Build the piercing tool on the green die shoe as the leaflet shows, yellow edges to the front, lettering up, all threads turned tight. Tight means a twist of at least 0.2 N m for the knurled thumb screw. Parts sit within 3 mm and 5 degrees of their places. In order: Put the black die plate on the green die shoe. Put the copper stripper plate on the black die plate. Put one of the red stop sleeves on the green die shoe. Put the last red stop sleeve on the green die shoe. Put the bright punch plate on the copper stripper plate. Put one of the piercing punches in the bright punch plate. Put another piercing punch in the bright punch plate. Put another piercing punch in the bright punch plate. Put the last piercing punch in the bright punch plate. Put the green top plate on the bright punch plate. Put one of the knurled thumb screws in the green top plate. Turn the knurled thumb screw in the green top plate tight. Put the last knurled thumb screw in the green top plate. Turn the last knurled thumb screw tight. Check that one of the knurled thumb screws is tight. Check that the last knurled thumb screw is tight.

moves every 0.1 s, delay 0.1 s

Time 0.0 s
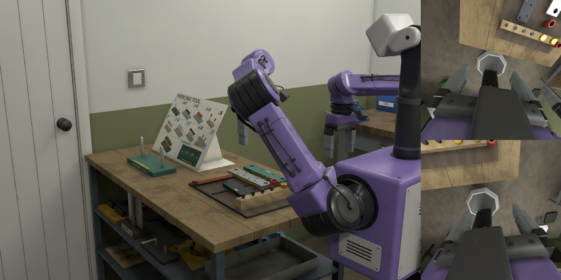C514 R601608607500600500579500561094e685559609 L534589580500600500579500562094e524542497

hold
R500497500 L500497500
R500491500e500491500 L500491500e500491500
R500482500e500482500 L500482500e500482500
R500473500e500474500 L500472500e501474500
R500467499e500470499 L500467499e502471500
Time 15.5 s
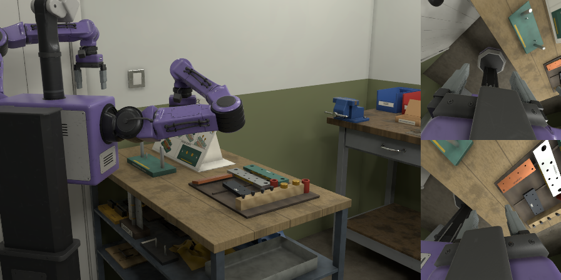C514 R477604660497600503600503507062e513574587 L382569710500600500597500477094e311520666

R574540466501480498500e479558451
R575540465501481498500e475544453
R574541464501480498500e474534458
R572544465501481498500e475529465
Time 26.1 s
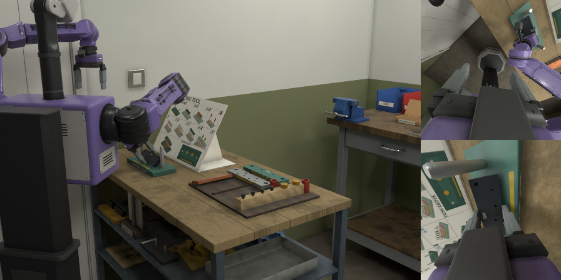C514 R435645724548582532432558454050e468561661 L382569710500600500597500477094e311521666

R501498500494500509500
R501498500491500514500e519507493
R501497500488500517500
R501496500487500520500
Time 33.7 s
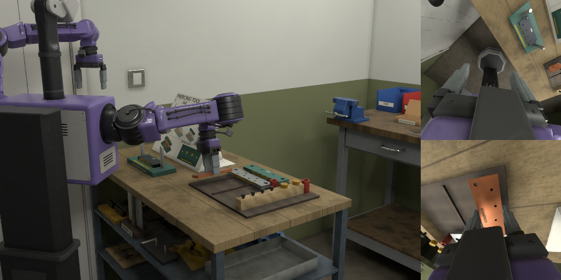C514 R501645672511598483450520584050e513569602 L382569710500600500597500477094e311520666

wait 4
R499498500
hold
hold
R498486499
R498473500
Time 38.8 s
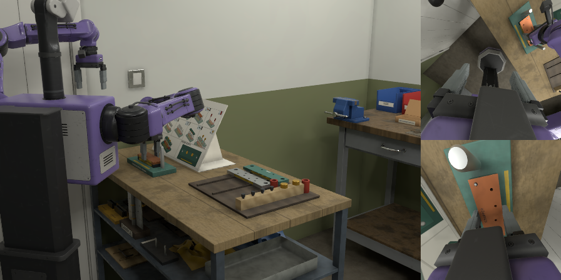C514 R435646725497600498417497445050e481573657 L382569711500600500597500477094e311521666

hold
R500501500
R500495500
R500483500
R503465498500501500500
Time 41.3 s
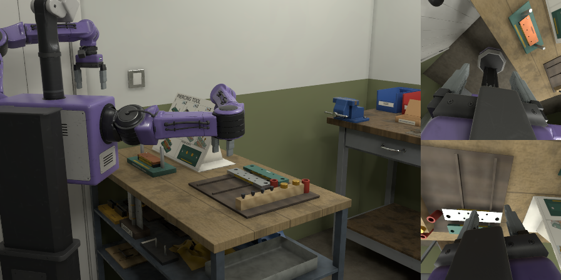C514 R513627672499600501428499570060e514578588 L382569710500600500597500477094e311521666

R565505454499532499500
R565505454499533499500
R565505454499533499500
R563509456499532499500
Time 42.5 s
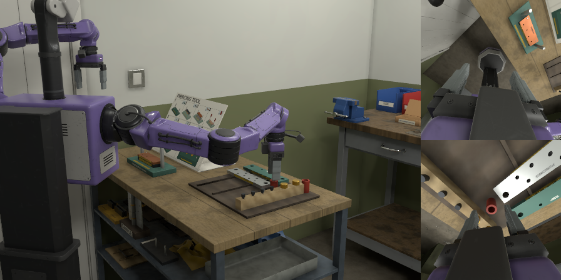C514 R555639643500600500493500600060e509591573 L382569710500600500597500477094e311520666

hold
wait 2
R500507501500500500480
R500515502
R500521502
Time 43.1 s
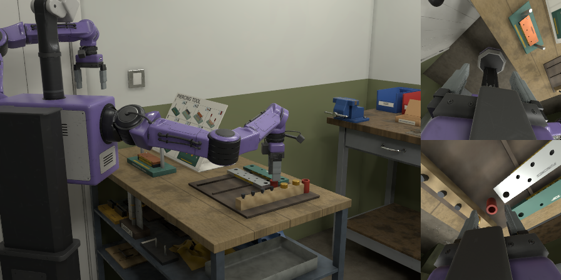C514 R556640643500600500493500600058e509591572 L382569710500600500597500477094e311520666

R500522502
R500516501
R499509500500500500500
hold
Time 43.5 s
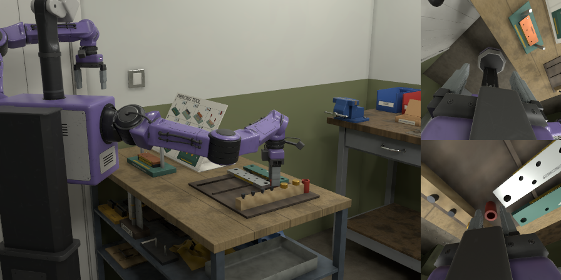C514 R556646643500600500493500600040e509591573 L382569710500600500597500477094e311520666

hold
hold
hold
R500500500500500500460
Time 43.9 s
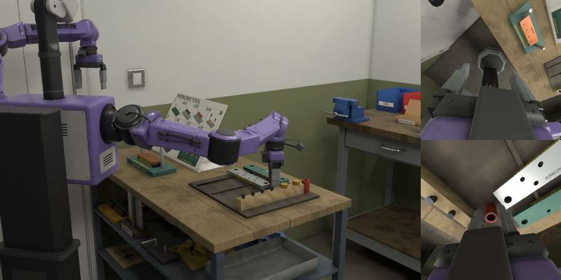C514 R555647643500600500493500600040e509591573 L382569710500600500597500477094e311520666

hold
hold
hold
R500493500
R500481500
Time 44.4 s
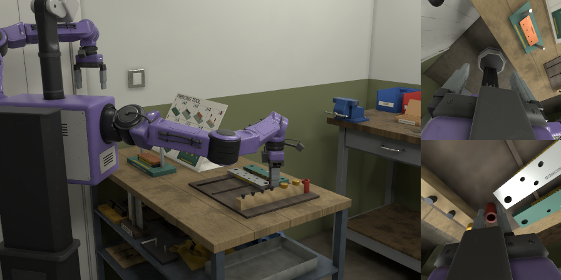C514 R555647643500600500493500600027e509591573 L382569710500600500597500477094e311520666

R498462502500501500500
R495442504
R485431512500504500500
R471431522500506500500
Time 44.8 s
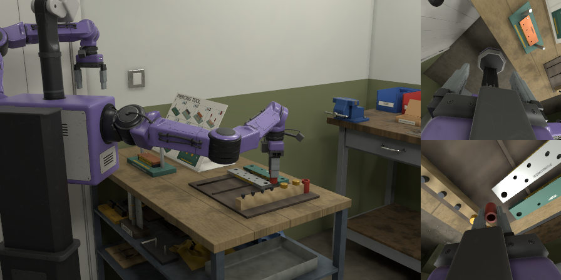C514 R555635644500600500494500600027e509590573 L382569710500600500597500477094e311520666

R456443534499510500500
R444461544499512501500
R436478550499514501500
R431490554500515501500
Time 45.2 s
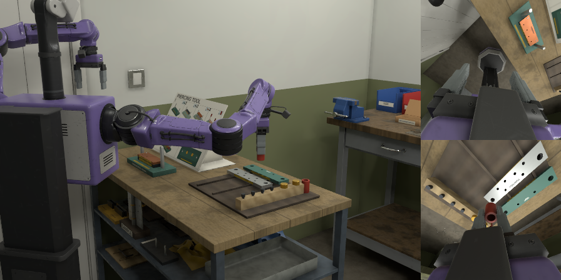C514 R542619654501600500504500600027e511585577 L382569710500600500597500477094e311520666

R429496555500516501500
R428498555500516500500
R428499554501516500500
R428500554501516500500
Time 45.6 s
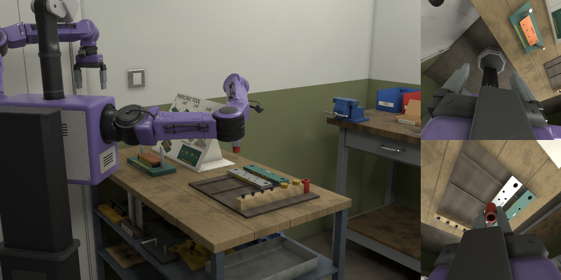C514 R521617671501600499521500598027e514578587 L382569710500600500597500477094e311520666

R428500554501516501500
R427500555500516501500
R428500555500517501500e487473561
R428500555501517501500
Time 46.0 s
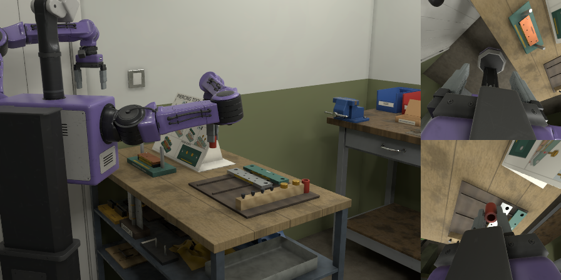C514 R499617688500600499537500593027e513568603 L382569710500600500597500477094e311520666

R428500555501516501500
R427500555501516500500
R427500555501516500500e462480566
R428500555501516500500e456484565
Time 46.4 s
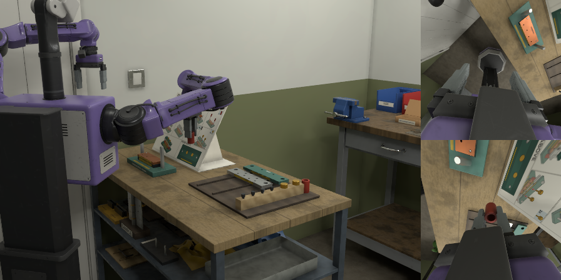C514 R477617705500600499553501585027e506560623 L382569710500600500597500477094e311521666

R428500555501516501500e450489563
R428500555501516501500e444492560
R428500555501517500500e437497558
R427499555501517500500e430501554
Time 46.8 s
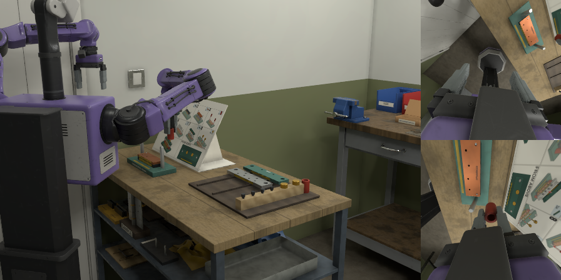C514 R455617722500600499567501574027e491556643 L382569710500600500597500477094e311521666

R428499554501516500500e424507550
R430500553501515500500e418514543
R439502546502513500500e423519535
R453506535502510500500
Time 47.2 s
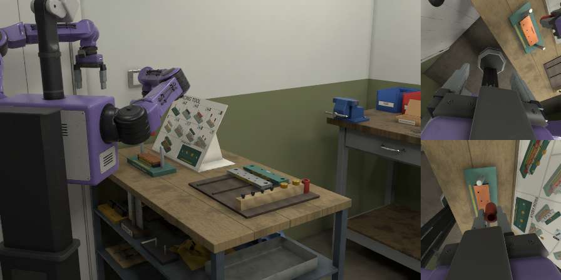C514 R434617738500600498579501562027e468557660 L382569710500600500597500477094e311521666

R470508522502507500500
R484506511
hold
hold
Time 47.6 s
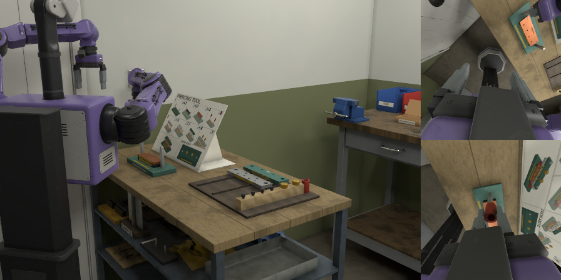C514 R424619745500600500583500556027e452563666 L382569711500600500597500477094e311520666

hold
hold
R499504499
R499508499499500500500
R499514499
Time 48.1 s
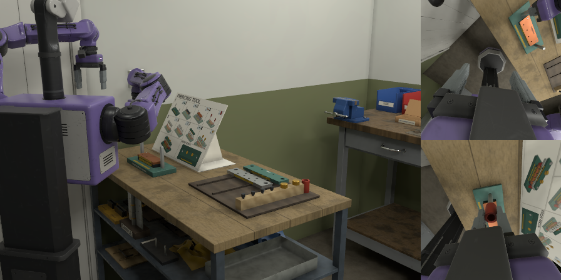C514 R423619746500600500583500556027e451563666 L382569710500600500597500477094e311521666

R499518499
R500527499
R500535500
R500541500
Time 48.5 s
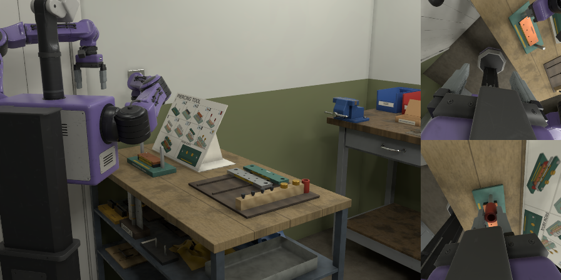C514 R423624745500600499583500556027e451565667 L382569710500600500597500477094e311521666

R500543500
R500541500
R500536500
R499525500
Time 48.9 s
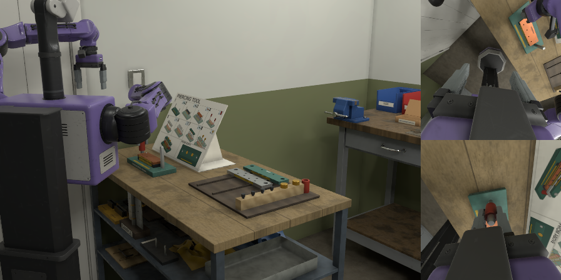C514 R423638745500600499583500556027e451571668 L382569710500600500597500477094e311520666

hold
hold
hold
hold
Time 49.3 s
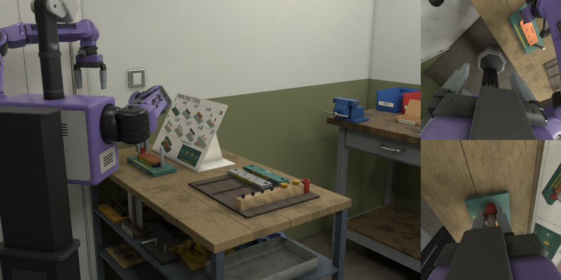C514 R423644745500600499583500556027e451573668 L382569710500600500597500477094e311520666

R500501500500500501513
hold
hold
hold
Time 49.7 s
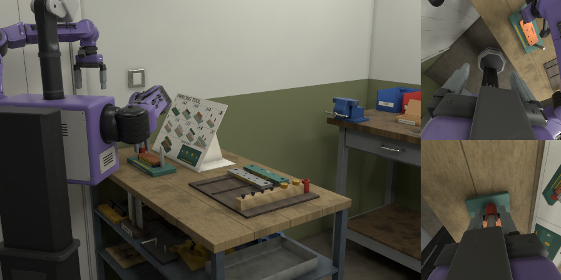C514 R423644745500600499583501556040e451573668 L382569710500600500597500477094e311521666

R500493500
R500482500e502495500
R500465500
R500448500
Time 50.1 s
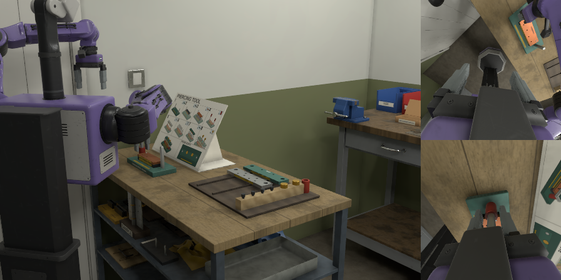C514 R423641745499600499583501556040e451573668 L382569710500600500597500477094e311521666

R504443497500499500500
R512451492500497499500
R526468482500494500500
R543484472500490500500e557480479
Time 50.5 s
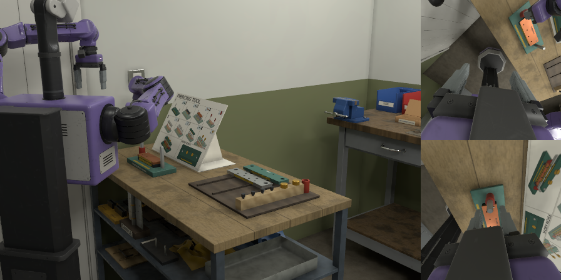C514 R424627745500600500583500556040e453565666 L382569710500600500597500477094e311521666

R558495463499486500500e570485470
R567500457499483500500e574491463
R571502453499482500500e572494456
R572503452500481500500e568499452
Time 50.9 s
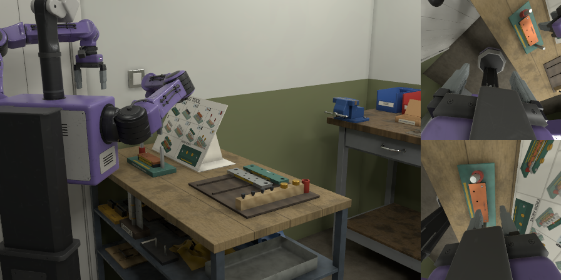C514 R442623734500600500573500568040e472559659 L382569710500600500597500477094e311521666

R572504451499482500500e562503448
R572504451499482500500e556508446
R573504451499482500500e550511444
R573504452499481500500e544514443
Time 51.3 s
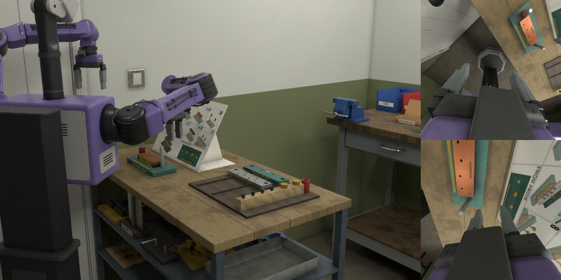C514 R465624719500600500559500581040e493559643 L382569710500600500597500477094e311521666

R573504452499481500500e538515442
R573505452499481500500e533518441
R573505451499482500500e528521441
R573505451499482499500
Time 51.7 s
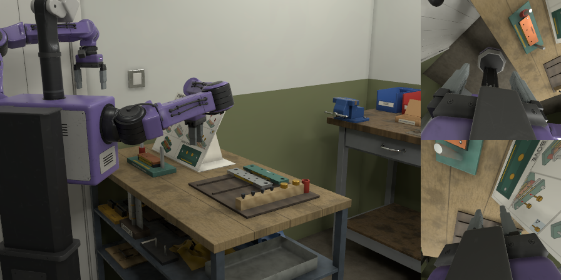C514 R487625704499600500541500591040e506564625 L382569710500600500597500477094e311521666

R574505451499482499500
R574504452500482499500
R574504452500481500500
R573504451499481500500
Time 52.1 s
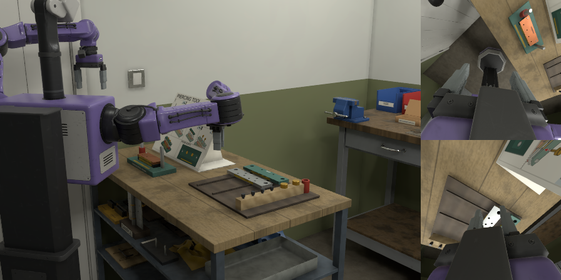C514 R510626690500600500523500597040e513570608 L382569710500600500597500477094e311520666

R573504451499482500500
R573504451499482499500
R574504452500482499500
R573504452500482499500
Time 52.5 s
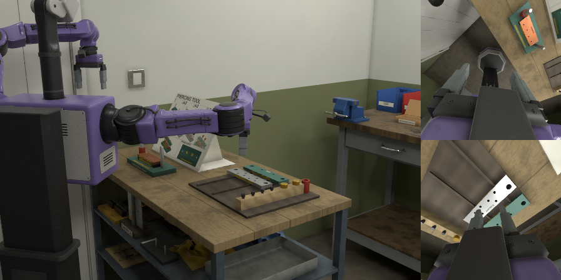C514 R533627675499600500503500600040e514575594 L382569710500600500597500477094e311520666

R573504451500482499500
R573504451499482499500
R573504451499482499500
R573504451499482499500
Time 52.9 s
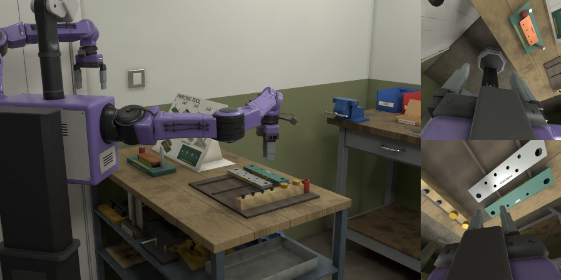C514 R555628660499600500483500599040e514578588 L382569710500600500597500477094e311520666

R570509453500482499500
R565517457500484499500
R552524466500487499500
R535530477500491499500
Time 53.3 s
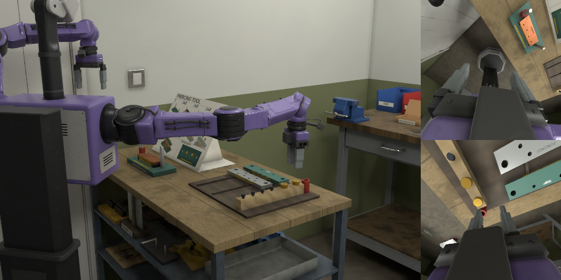C514 R574631648499600500467499594040e514577590 L382569710500600500597500477094e311520666

R519527487
R509518494
hold
hold
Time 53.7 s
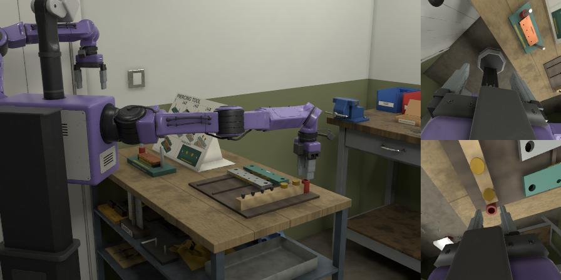C514 R583639642499600500460499592040e514577595 L382569710500600500597500477094e311520666

hold
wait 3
R500500501
hold
hold
